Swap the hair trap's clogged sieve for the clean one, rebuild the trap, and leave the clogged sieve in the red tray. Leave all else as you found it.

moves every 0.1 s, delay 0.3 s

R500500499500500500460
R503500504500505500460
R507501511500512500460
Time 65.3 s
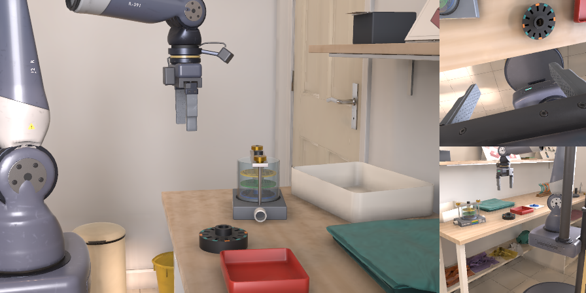C509 R482539554499600500524500403110e412462511

R515504524500525500460
R524506537500539500460
R531507548500549500463
R533508552501554500500
R535508554501557500500
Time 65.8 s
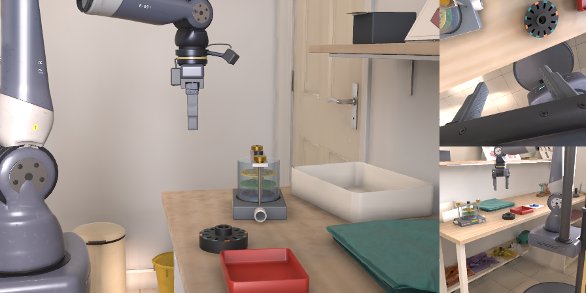C509 R487540562499600500496500400078e417462515

R535508554501557499500
R535508555500557499500
R535508555500557499500
R534508552501555499500
R532507550501554499500
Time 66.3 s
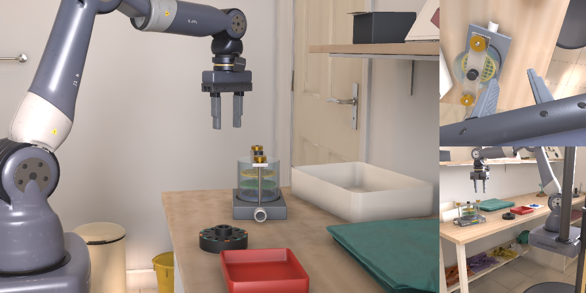C509 R505545591499600499412499452046e440470535

R525505539501543500500
R516503526501528500500
R509501513501516499500
hold
hold
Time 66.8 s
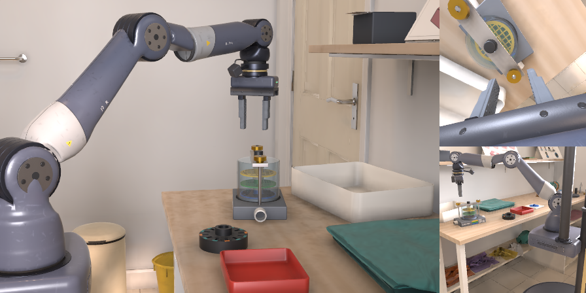C509 R522549616499600499408499540046e460493557

hold
R500499499
R500500499
R499506499
R499513500
R499523501
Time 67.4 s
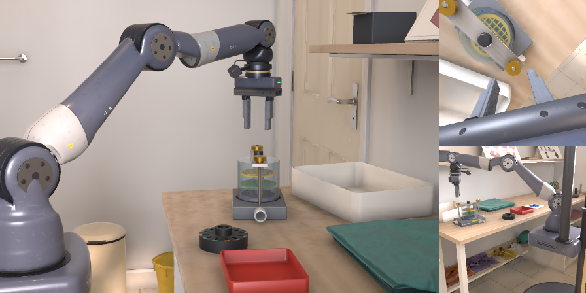C509 R523549618499600500412500548046e462498560

R498529500
R498523499
R499513499
R500506499
hold
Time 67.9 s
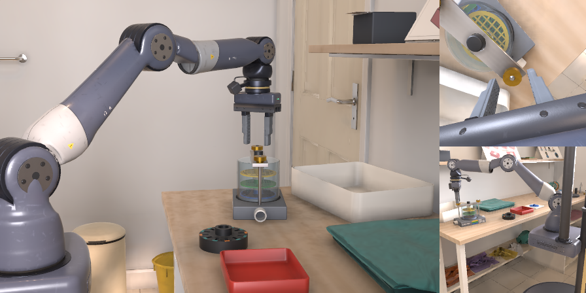C509 R523561619499600500412499548046e462498560

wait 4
R499498498
hold
R499498499
hold
R499499499
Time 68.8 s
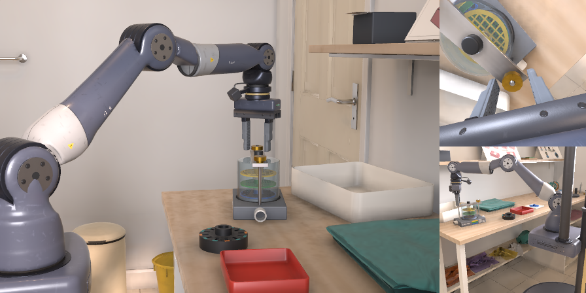C509 R523563619499600500412499548046e462498560

R499499498500494500472
R499499499500473500500
R500499499500453500500
R500499499500445500500
R499499499500442500500
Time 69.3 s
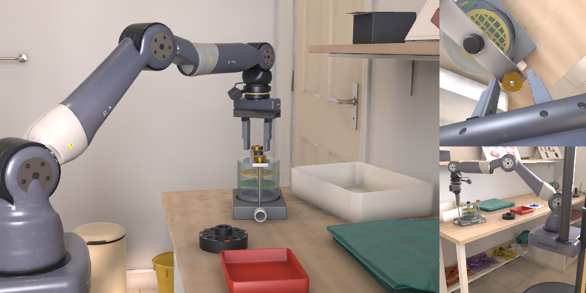C509 R523563619499600500408499540039e462497560

R499499499500442500500
R499499499500441500500
R499499499500442500500
R499499499500442500500
R498499499500442500500
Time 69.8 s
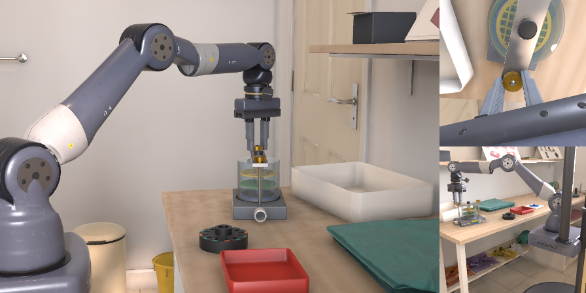C509 R523563619499600500419499441028e462498560

R498499499500442500500
R498499499500441500500
R498499499500442500500
R498499498500442500500
R498499498500442500500
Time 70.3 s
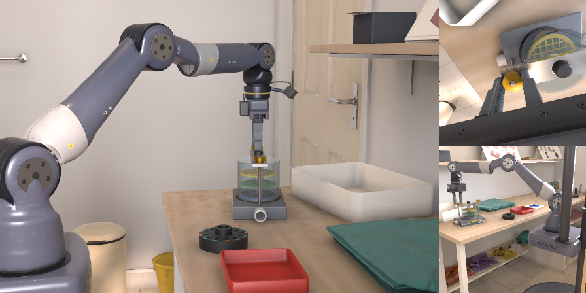C509 R523563619500600500513500401028e462498560

R498499498499441500500
R499499498499443500500
R499499498500442500500
R499499498500441500500
R499499498500442499500
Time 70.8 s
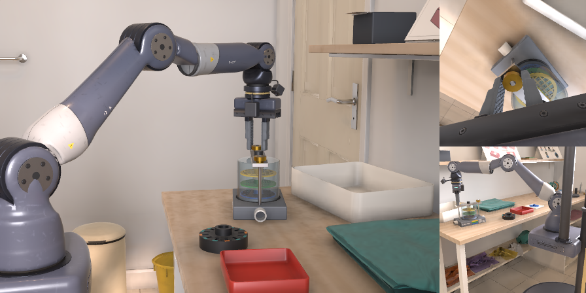C509 R523563619499600500594501465028e462497560

R499499498500443499500
R499499498500442499500
R499499498500441500500
R499499498500442500500
R499499499500443499500
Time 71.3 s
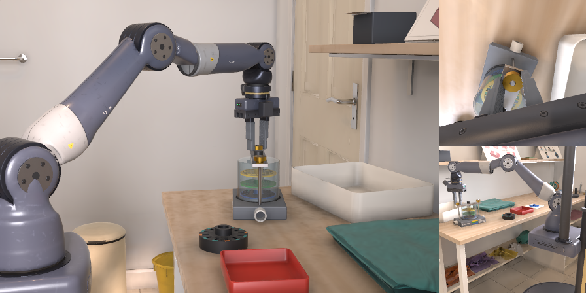C509 R523563619499600500574500567028e462497560

R499499499500442499500
R499499499500448500500
R499499499499469500500
hold
R499499499500498500500
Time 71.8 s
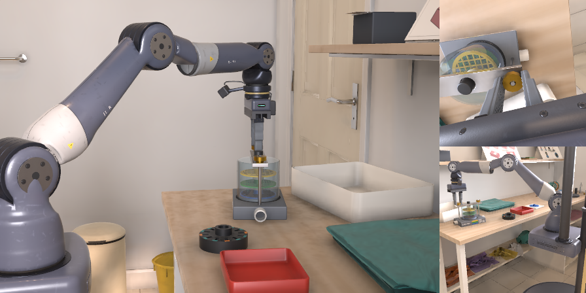C509 R523563619500600500477500597028e462497560

hold
hold
R499499499500525500510
R499499499500550500509
R499499498500560500500
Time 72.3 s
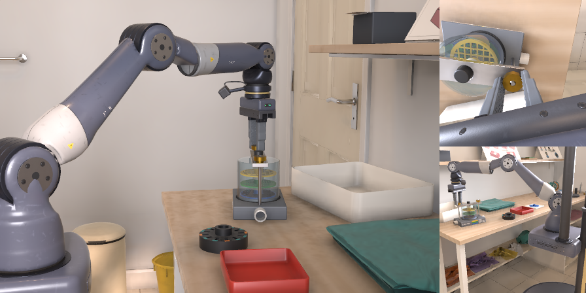C509 R523563619499600500459500591028e462498560

R500498498500561499500
R500498498500559499500
R499499499501559500500
R499499499501560500500
R500499499501560500500
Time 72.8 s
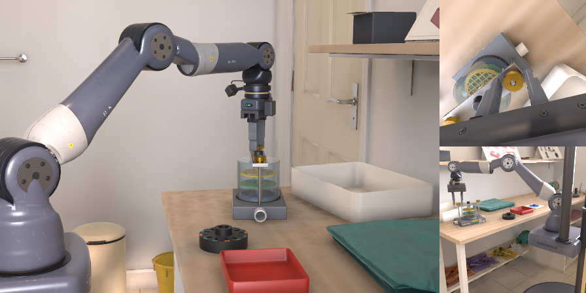C509 R523562619500600500548500588037e462497560

R500499499500559500500
R499499499500560500500
R499499499501560500500
R499499499501560500500
R500499499500559500500
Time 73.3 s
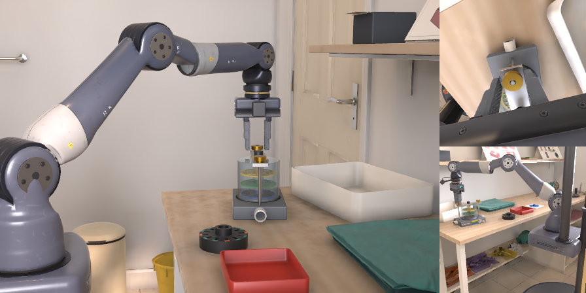C509 R523563619500600500600500495037e462497560

R499499499500560500500
R499499498501559500500
R499498498501559500500
R500499499501559500500
R500499499501560500500
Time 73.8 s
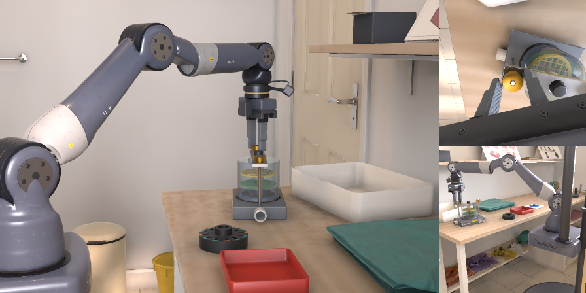C509 R523563619500600500538500408037e462497560

R499499499500560500500
R499499499500561500500
R499499499501559500500
R499499498501560500500
R499499499501559500500
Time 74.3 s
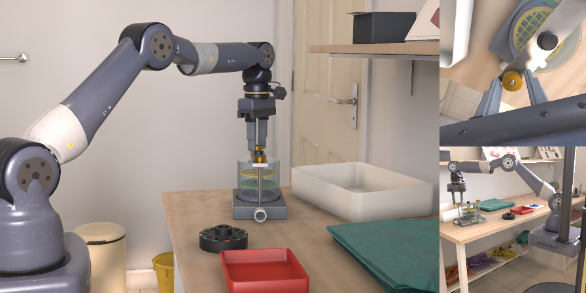C509 R523562619500600500434500425037e462497560

R500499499500552500485
R500499499500510500500
R499499499500466500500
R499499499500444500500
R499499499500439500500
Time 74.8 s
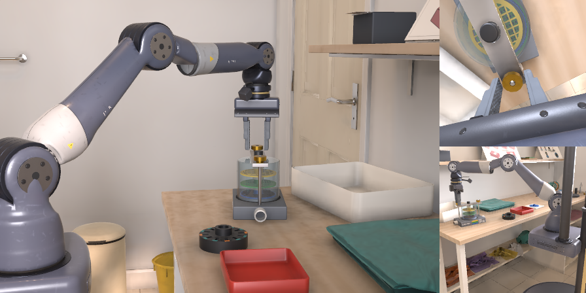C509 R523562618500600500401500513032e462497560

R499499499500439500500
R499499499500440500490
R499499499500440500500
R498499499500440500500
R498499499500440500500
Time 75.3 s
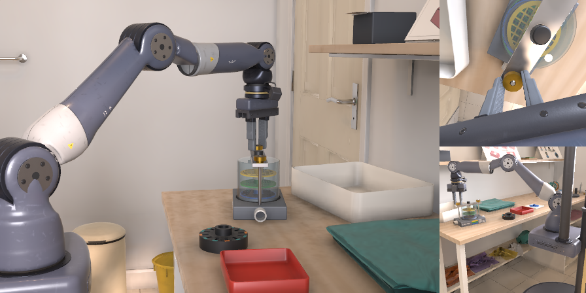C509 R523562619500600500437500422028e462497560

R498499498500439500500
R498499498500440500500
R498499498499441500500
R498499498499440500500
R499499498500441500500
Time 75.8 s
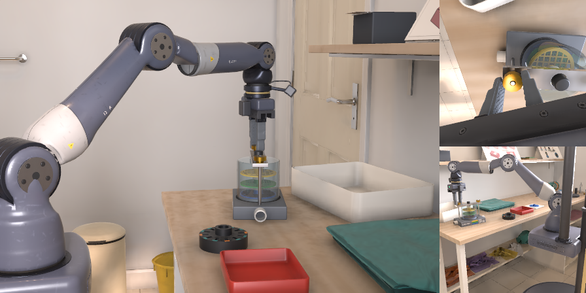C509 R523562619500600500543501410028e462497560

R499499498500441500500
R499499498499440500500
R499499498499439499500
R499499498500440499500
R499499498500439500500
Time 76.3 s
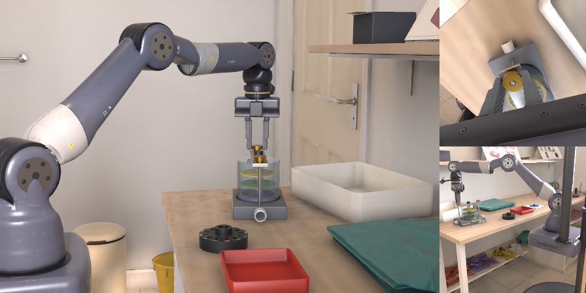C509 R523562619499600500600501499028e462497560

R499499498499439500500
R499499498499439500500
R499499498500439500500
R499499498500440500500
R499499498500444500500
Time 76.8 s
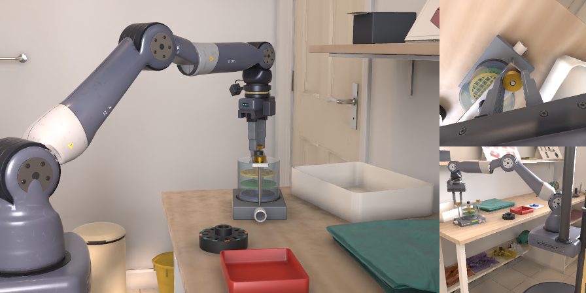C509 R523562619500600500544500590028e462497560

R499499498500465500500
R499499498500487500500
hold
hold
R499499498500526500510
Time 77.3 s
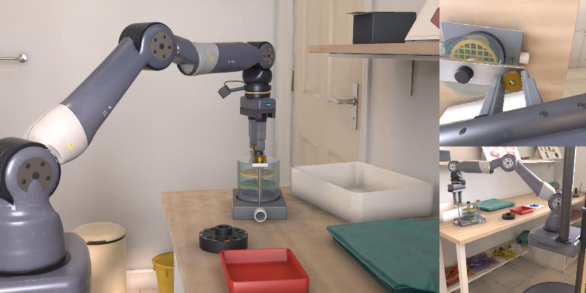C509 R523562619500600500460500592028e462497560

R499499498500551500509
R499499499500559500500
R499499500500560500500
R500499499500559500500
R500499499501561500500
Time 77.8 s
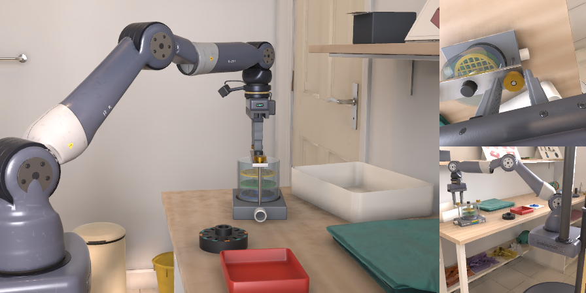C509 R523562618500600500506500600037e462497560

R499499499501561500500
R499498499500560500500
R499499499500560500500
R499499499500560500500
R499499498501561500500
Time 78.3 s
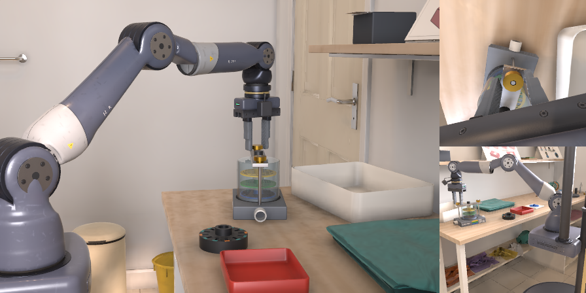C509 R523562619500600500592500538037e462497560

R500499499501559500500
R500499499500559500500
R499499499500560500500
R499499499501560500500
R499498498501561500500
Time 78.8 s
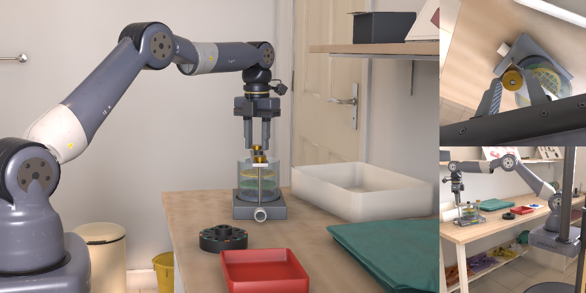C509 R523562619500600500575500434037e462497560

R500499498501560500500
R500499499500559500500
R499499499500560500500
R499499499501560500500
R499499499501559500500
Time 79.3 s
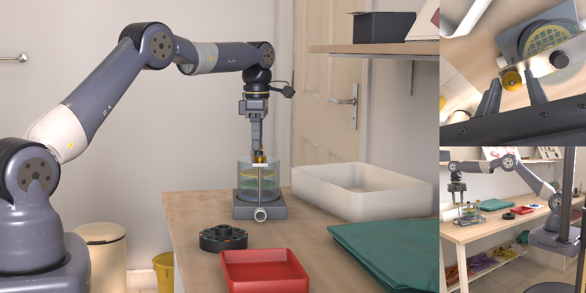C509 R523562618500600500473500404037e462497560

R499499499501560500500
R499499499500560500500
R499498499500552500485
R500499499500509500500
R500499499500466500500
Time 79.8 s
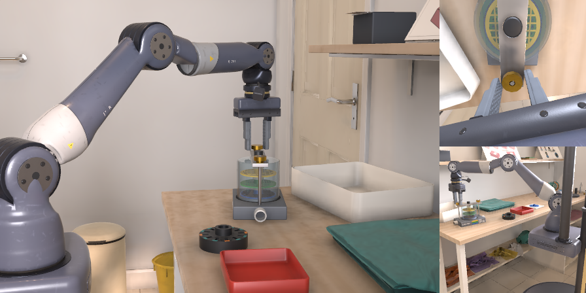C509 R523562618500600500401500483037e462497560

R499499499500445500500
R499499499500440500500
R499499499500440500492
R499499499500441500500
R499499498500440500500
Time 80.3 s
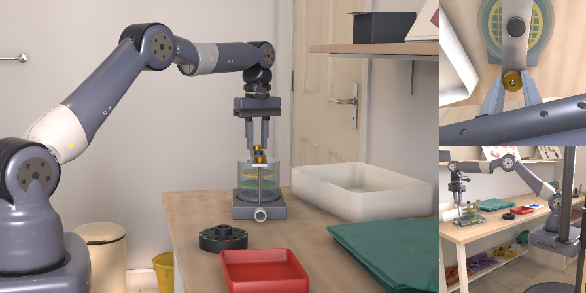C509 R523562619500600500410500457027e462497560

R499499498500440500500
R499499498500440500500
R499499498500440500500
R499499498499441499500
R499499498499440499500
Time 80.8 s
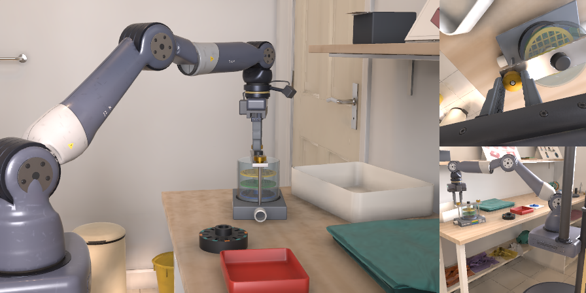C509 R523562619499600500500500400027e462497560

R499499498499440500500
R499499498499441500500
R499499498499439499500
R499499498499439499500
R499499498499440499500
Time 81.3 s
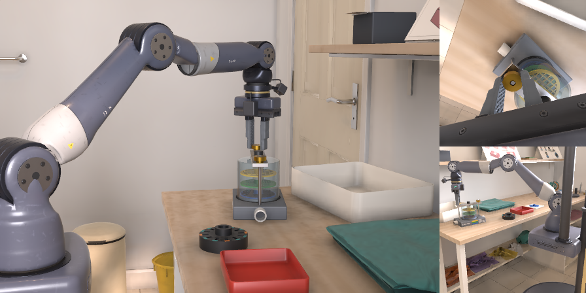C509 R523562619499600500589501455027e462497560

R499499498500440500500
R499499498500441500500
R499499498500439499500
R499499498500440499500
R499499498500440499500
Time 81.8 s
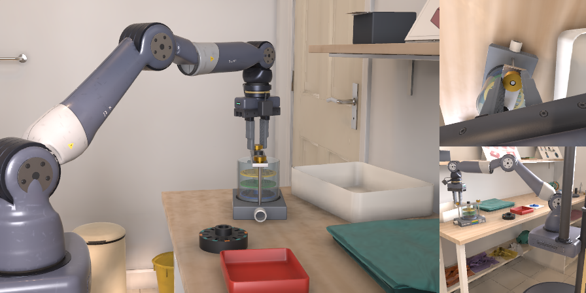C509 R523562619499600500579500562027e462497560

R499499498499441499500
R499499498499445500500
R499499498500465500500
R499499498500487500500
hold
